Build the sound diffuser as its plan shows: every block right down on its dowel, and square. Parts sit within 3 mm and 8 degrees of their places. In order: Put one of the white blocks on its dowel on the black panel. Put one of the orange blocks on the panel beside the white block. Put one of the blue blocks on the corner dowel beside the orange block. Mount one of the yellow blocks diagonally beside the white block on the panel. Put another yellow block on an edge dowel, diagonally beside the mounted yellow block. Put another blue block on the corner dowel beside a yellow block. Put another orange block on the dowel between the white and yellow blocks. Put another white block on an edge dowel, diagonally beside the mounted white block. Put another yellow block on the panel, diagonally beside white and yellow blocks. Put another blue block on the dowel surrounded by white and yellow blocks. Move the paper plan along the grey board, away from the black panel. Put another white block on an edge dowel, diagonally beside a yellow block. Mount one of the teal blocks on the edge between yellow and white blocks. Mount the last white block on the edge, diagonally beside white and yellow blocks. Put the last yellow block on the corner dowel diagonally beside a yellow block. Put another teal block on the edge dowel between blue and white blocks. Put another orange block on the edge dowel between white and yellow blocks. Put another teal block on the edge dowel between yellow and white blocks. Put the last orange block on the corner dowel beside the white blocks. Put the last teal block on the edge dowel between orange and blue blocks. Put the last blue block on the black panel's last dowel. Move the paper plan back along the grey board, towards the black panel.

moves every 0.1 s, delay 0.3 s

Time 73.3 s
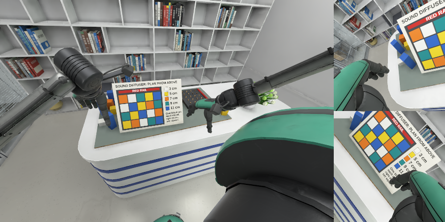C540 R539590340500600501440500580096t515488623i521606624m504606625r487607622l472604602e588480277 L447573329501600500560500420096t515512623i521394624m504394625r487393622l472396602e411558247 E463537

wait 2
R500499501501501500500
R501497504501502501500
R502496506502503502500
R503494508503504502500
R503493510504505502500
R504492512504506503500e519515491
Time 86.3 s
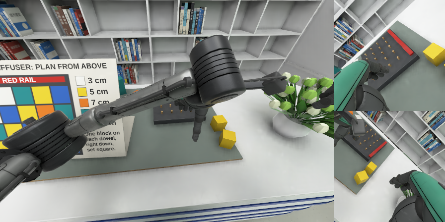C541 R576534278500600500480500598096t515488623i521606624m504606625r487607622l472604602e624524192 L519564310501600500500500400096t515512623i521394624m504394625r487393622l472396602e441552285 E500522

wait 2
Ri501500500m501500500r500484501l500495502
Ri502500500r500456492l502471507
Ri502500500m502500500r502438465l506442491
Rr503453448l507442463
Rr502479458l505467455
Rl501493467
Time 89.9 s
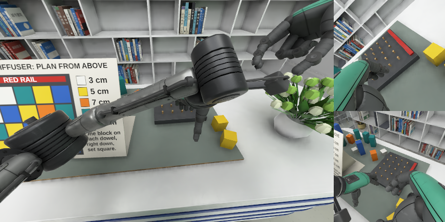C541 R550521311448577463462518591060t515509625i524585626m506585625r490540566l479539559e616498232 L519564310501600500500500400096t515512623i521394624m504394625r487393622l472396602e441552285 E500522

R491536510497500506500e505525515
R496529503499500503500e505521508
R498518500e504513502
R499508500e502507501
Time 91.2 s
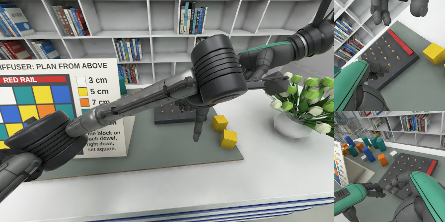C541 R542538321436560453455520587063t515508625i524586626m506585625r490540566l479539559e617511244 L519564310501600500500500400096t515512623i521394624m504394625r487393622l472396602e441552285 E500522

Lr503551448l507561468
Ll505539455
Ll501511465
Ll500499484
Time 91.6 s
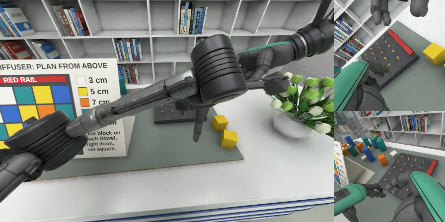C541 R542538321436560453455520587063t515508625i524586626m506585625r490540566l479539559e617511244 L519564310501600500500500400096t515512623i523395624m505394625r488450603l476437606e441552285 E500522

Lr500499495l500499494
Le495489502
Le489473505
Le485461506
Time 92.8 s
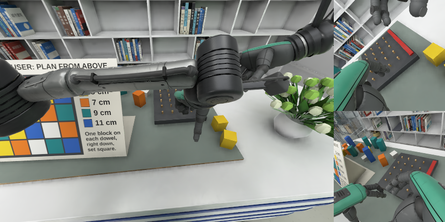C541 R542538321436560453455520587063t515508625i524586626m506585625r490540566l479539559e617511244 L519564310500600500499500400096t515512623i523394624m506394625r490460566l478461560e432520285 E500522

Le505456482
L500498499500500499500e508456479
L500499499e511459477
Le511464478
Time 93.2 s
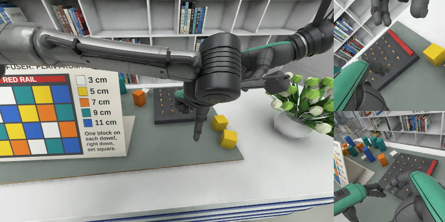C541 R542538321436560453455520587063t515508625i524586626m506585625r490540566l479539559e617511244 L519565310500600500499500400096t515512623i523394624m506394625r490460566l478461560e434501279 E500522

hold
L500499500
hold
hold
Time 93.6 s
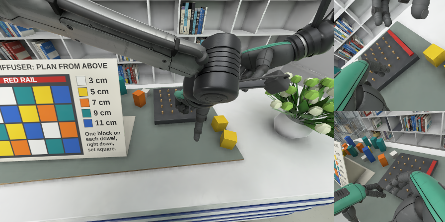C541 R542538321436560453455520587063t515508625i524586626m506585625r490540566l479539559e617511245 L519564310501600500499500400096t515512623i523394624m506394625r490460566l478461560e437489272 E500522

hold
R505491500501500499500 L500499499t500497501i500506501m500503500
R511483501502501497500 Lt500491501i500512501m500509500e498505503
R523474503504502492500 Lt500488501i501514501m500512500
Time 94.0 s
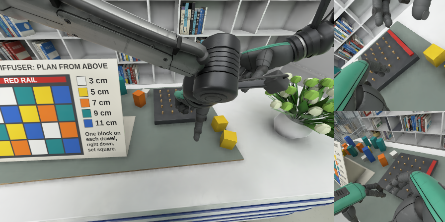C541 R542539321436560453455520587063t515508625i524586626m506585625r490540566l479539559e617511244 L519564310501600500499500400096t515512623i523394624m506394625r490460566l478461560e437489272 E500522

R534470505506502489500 L500499500t500489500i501512500m500512500e497508505
R542466506508502486500 Lt500489500i500504500m500512500e497504503
R546468506509503485500 Lt500494500i500504500m500505500
R549470506509503484500 L499499500t500494500i500503500m500505500
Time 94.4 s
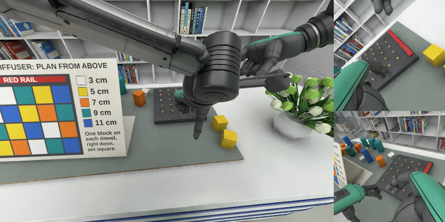C541 R550529322441568458459519589063t515508625i524586626m506585625r490540566l479539559e617508242 L519564309501600500499500400077t515500624i524410626m506406625r490460566l478461560e436490273 E500522

R550472506509503484500 L499499499t500491500i500505500m500503500r500500499l500500499
R550472507509503484500 L500498500t500498500i500501500m500502500
R549472507510503483500 Lt500492500i500504500m500504500
R549473507510503483500 Lt500503500i500499500m501500500
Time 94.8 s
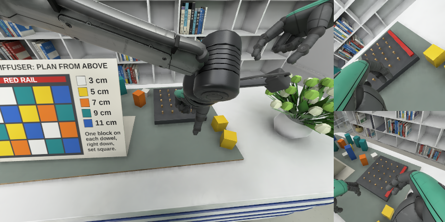C541 R567519325453582468466516592063t515508625i524586626m506585625r490540566l479539559e616503240 L519564310501600500499500400065t515493624i524414626m506413625r490460566l478461560e436491274 E500522

R549473506510503483500 L500499499r500500501
R550473506509503484500
R549474507509503484500 L500498500
R545476507509503485500
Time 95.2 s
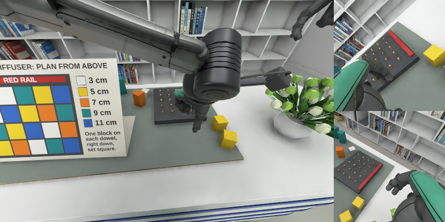C541 R590507329473595484474509596063t515508625i524586626m506585625r490540566l479539559e614498239 L519563310501600500499500400060t515490624i524415626m507415625r490460566l478461559e436491273 E500522

R539479506508502486500
R531484504506502489500
R522489503504502492500
R512495502502501495500
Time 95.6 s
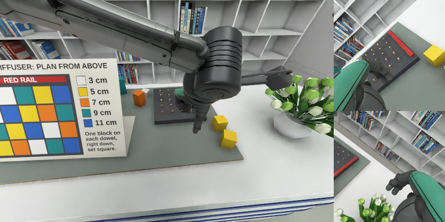C541 R607499331490599495479503598063t515508625i524586626m506585625r490540566l479539559e610493240 L519563310501600500499500400062t515492624i524414626m507414625r490460566l478461559e436491273 E500522

hold
hold
hold
R500499499
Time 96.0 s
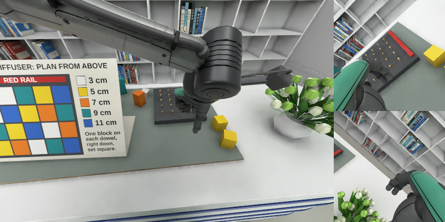C541 R615495333500600499481501598063t515508625i524586626m506585625r490540566l479539559e609492241 L519563310501600500499500400062t515492624i524414626m507414625r490460566l478461559e436491273 E500522

hold
hold
R500499499
hold
hold
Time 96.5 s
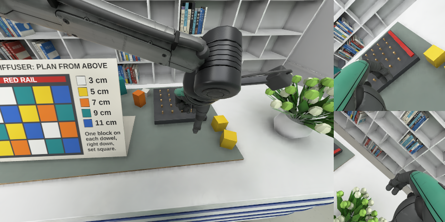C541 R616495332500600499481501598063t515508625i524586626m506585625r490540566l479539559e609492241 L519563310501600500499500400062t515492624i524414626m507414625r490460566l478461559e436491273 E500522

hold
B499502499
B498508496
L499500499 B495517491
B493527485
B490537481
B488545477
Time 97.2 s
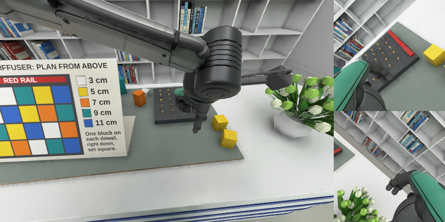C541 R616495332500600499481501598063t515508625i524586626m506585625r490540566l479539559e608492240 L519563310500600500499500400062t515492624i524414626m507414625r490460566l478461559e435491273 E500522

B486552473
B485557469
B484562467
B483565466
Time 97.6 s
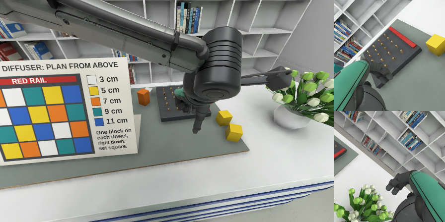C541 R616495332500600499481501598063t515508625i524586626m506585625r490540566l479539559e609492241 L519563310501600500499500400062t515492624i524414626m507414625r490460566l478461559e436491273 E500522

B483567465
R498499500 B483567465
B483565466
B483562467
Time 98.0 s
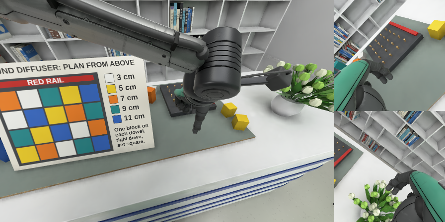C541 R616495332500600499481500598063t515508625i524586626m506585625r490540566l479539559e609492241 L519563310501600500499500400062t515492624i524414626m507414625r490460566l478461559e436491273 E500522

B485557470
B487551473
B488544477
B490536481
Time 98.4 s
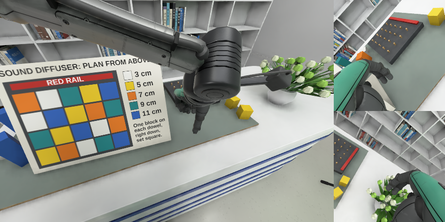C541 R615495332500600500481500598063t515508625i524586626m506585625r490540566l479539559e611492243 L519563310501600500499500400062t515492624i524414626m507414625r490460566l478461559e438491274 E500522

B492527486
R502500500 B495517491
hold
hold
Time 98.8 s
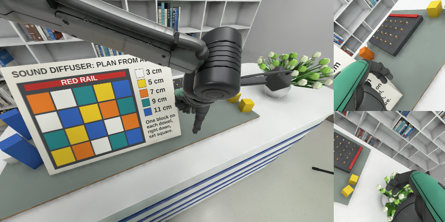C541 R615494332500600500481500598063t515508625i524586626m506585625r490540566l479539559e609492241 L519563310501600500499500400062t515492624i524414626m507414625r490460566l478461559e437491274 E500522

hold
L497489501
L492475502
L487459505500499499500
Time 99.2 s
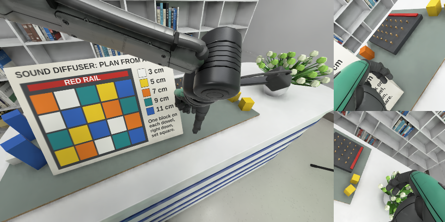C541 R616495332500600499481501598063t515508625i524586626m506585625r490540566l479539559e608492241 L519563310501600500499500400062t515492624i524414626m507414625r490460566l478461559e436491273 E500522

L484452508500499498500e480489487
L478448511e475491486
L473449513500499499500e473501492
L466453515500498499500e471506494
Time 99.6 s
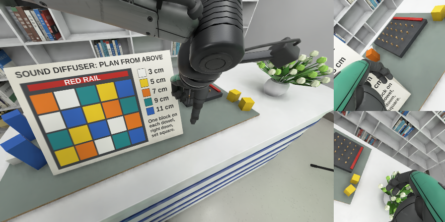C541 R615495332500600499481501598063t515508625i524586626m506585625r490540566l479539559e609492241 L515549312502600500500500400062t515492624i524414626m507414625r490460566l478461559e430488270 E500522

L461458518500498498500e470505491
L457463521500498498500e470503488
L454468522500499498500e472505488
L451473523500498498500e472508488
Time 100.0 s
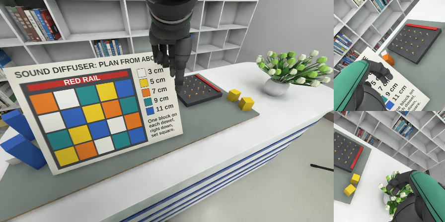C541 R615495332500600499481501598063t515508625i524586626m506585625r490540566l479539559e609492241 L500528319505600500503500400062t515492624i524414626m507414625r490460566l478461559e418488266 E500522

L449479524500498498500e473510489
L447484525500498498500e475511490
L446488525501498498500e476513491
L446493525501498498500e478514492
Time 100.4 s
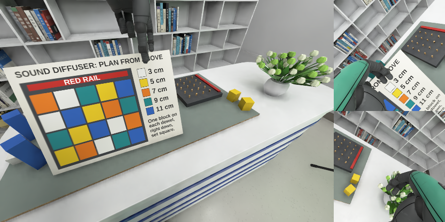C541 R615495332500600499481501598063t515508625i524586626m506585625r490540566l479539559e609492241 L483519327507600500505500400062t515492624i524414626m507414625r490460566l478461559e407491261 E500522

L446496526501498498500e481513492
L445500526500498498500e483513493
L445504526500498498500e485515495
L446507526500498498500e487514496
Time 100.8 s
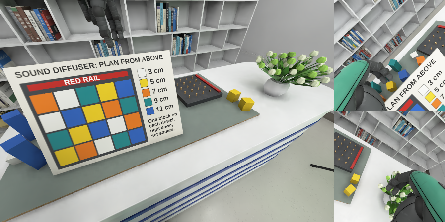C541 R615495332500600500481500598063t515508625i524586626m506585625r490540566l479539559e609492241 L461515338511599501507501400062t515492624i524414626m507414625r490460566l478461559e398497258 E500522

L446512525500498498500e488515497
L447515525501498498500e490513498
L448519524501498498500
L451525523501498499500
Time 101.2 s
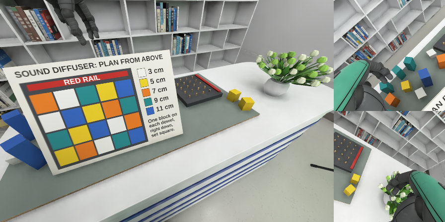C541 R615495332500600500481500598063t515508625i524586626m506585625r490540566l479539559e609492241 L437519350514599501510500401062t515492624i524414626m507414625r490460566l478461559e393503257 E500522

L454530522501498499500
L458537520501498498500
L461542518501498498500
L466547515500498499500
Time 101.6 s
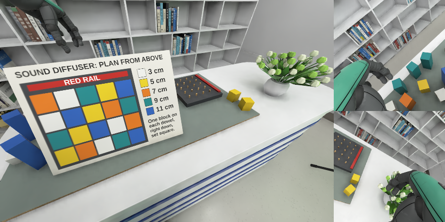C541 R615495332500600499481501598063t515508625i524586626m506585625r490540566l479539559e609492241 L418529360516599502512500401062t515492624i524414626m507414625r490460566l478461559e389509257 E500522

L471550513500498499500e494516500
L477553511
L480555509501499499500
L485554507501499499500
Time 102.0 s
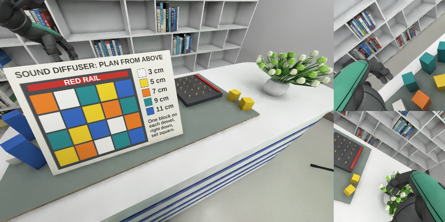C541 R615495332500600499481501598063t515508625i524586626m506585625r490540566l479539559e609492241 L406546365519598502514499401062t515492624i524414626m507414625r490460566l478461559e387517258 E500522

L488549505
L493539503
L495528502e500507501
L498515501
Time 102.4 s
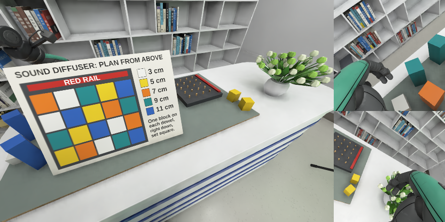C541 R615495332500600499481501598063t515508625i524586626m506585625r490540566l479539559e609492241 L399570369520598503515500401062t515492624i524414626m507414625r490460566l478461559e386524258 E500522

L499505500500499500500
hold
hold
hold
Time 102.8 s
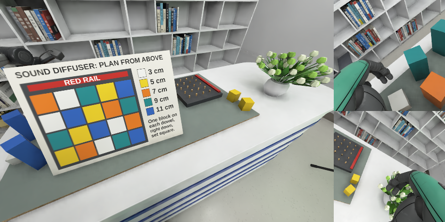C541 R615495332500600499481501598063t515508625i524586626m506585625r490540566l479539559e609492241 L398576369520598503516500401062t515492624i524414626m507414625r490460566l478461559e386527259 E500522

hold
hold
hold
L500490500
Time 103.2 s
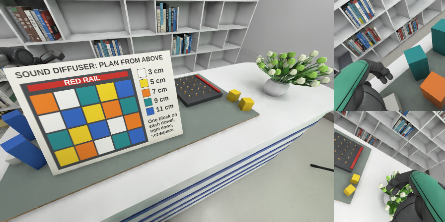C541 R615495332500600499481501598063t515508625i524586626m506585625r490540566l479539559e609492241 L398576369520598503516500401062t515492624i524414626m507414625r490460566l478461559e386526259 E500522

L500479498499499500500
L498465491496496501500
L496458483491492502500
L494458476488489503500
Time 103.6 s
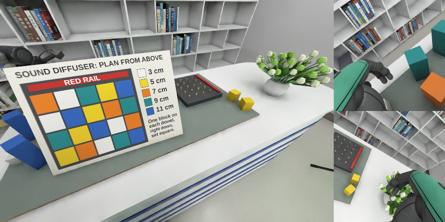C541 R615495332500600499481501598063t515508625i524586626m506585625r490540566l479539559e609492241 L398572369520598503517499401062t515492624i524414626m507414625r490460566l478461559e386525258 E500522

L493463473485487503500e504478499
L491468471484486503500e506479499
L491470472484486503500e508480502
L491472471484486504500e508484503
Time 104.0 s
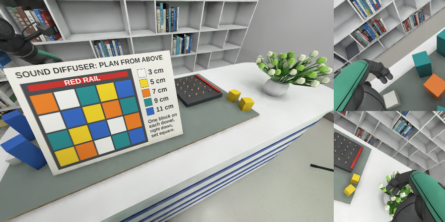C541 R615495333500600499481501598063t515508625i524586626m506585625r490540566l479539559e609492241 L395555359517598489533484407062t515492624i524414626m507414625r490460566l478461559e386519257 E500522

L492472472484486504500e510484505
L492473473485487504500e511483505
L493478476486488503500
L494482482489491502500
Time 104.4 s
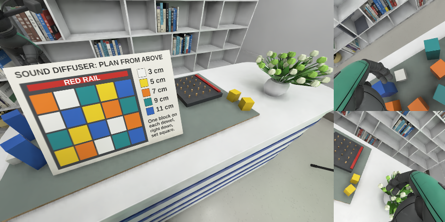C541 R615495333500600500481500598063t515508625i524586626m506585625r490540566l479539559e609492241 L392545348516595474549470418062t515492624i524414626m507414625r490460566l478461559e389511257 E500522

L496488487492494502500
L498493492496497501500
hold
hold
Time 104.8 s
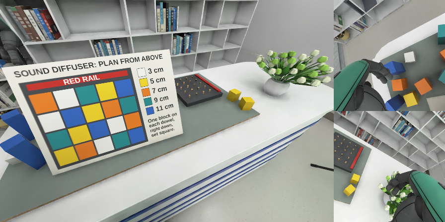C541 R615494332500600499481501598063t515508625i524586626m506585625r490540566l479539559e609492241 L389537339517591462561460432062t515492624i524414626m507414625r490460566l478461559e392507259 E500522

hold
L499501497500504500500
L499502493502508499500
L498505489503513498500
L498509486504516497500
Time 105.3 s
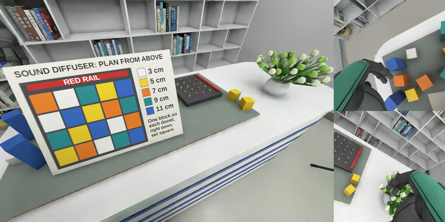C541 R615494332500600499481501598063t515508625i524586626m506585625r490540566l479539559e609492241 L389536339517591461561460432062t515492624i524414626m507414625r490460566l478461559e392506259 E500522

L498512484505519497500
L499512483506520497500
L498512483505520497500
L498512483505520497500
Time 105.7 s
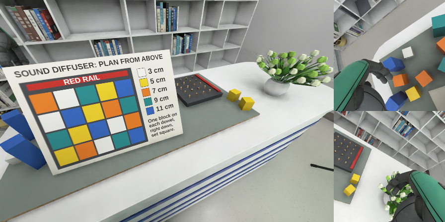C541 R615494332500600499481501598063t515508625i524586626m506585625r490540566l479539559e609492241 L388539335512592463546461420062t515492624i524414626m507414625r490460566l478461559e384511250 E500522

L498512483505520497500
L498512482505520497500
L498512482505520497500
L498513482505519497500
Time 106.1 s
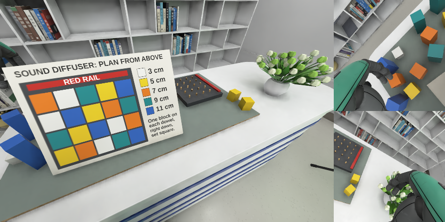C541 R615494332500600499481501598063t515508625i524586626m506585625r490540566l479539559e609492241 L387544328505594467520467408062t515492624i524414626m507414625r490460566l478461559e377518240 E500522

L497513482505519497500
L497513481505520497500
L497513481505520497500
L498514481505520497500
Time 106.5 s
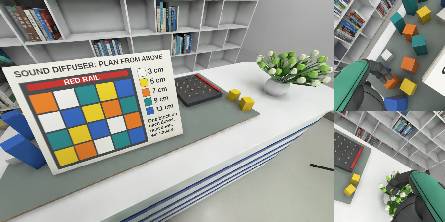C541 R615494332500600499481501598063t515508625i524586626m506585625r490540566l479539559e609492241 L386549321500596473492473404062t515492624i524414626m507414625r490460566l478461559e373525231 E500522

L498515481504520497500
L498515481505520497500
L497516481505519497500
L497517480505519497500
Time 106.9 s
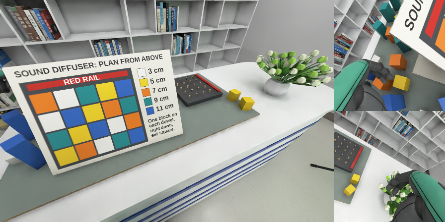C541 R615494332500600499481501598063t515508625i524586626m506585625r490540566l479539559e609492241 L385555314497598480465481408062t515492624i524414626m507414625r490460566l478461559e371531222 E500522

L498518481505520497500
L498519481505520497500e502512485
L498520482504520497500e501512487
L498521483504520497500e502513488
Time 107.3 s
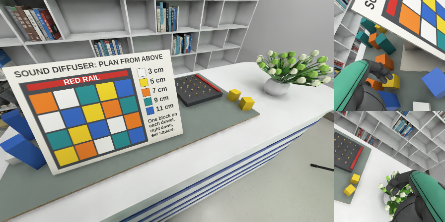C541 R615494332500600499481501598063t515508625i524586626m506585625r490540566l479539559e609492241 L384562307496599488440488420062t515492624i524414626m507414625r490460566l478461559e371535214 E500522

L497525485504519497500e501508491
L497525488504516497500e501505493
L497525492503512498500e501504495
L498521495502509499500
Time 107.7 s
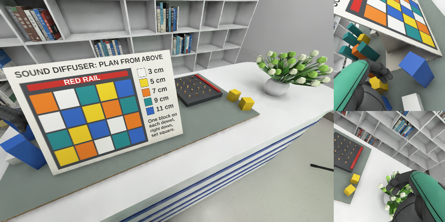C541 R615495332500600499481501598063t515508625i524586626m506585625r490540566l479539559e609492241 L383572299498600496418497442062t515492624i524414626m507414625r490460566l478461559e371540209 E500522

L498513498
L499505499
hold
hold
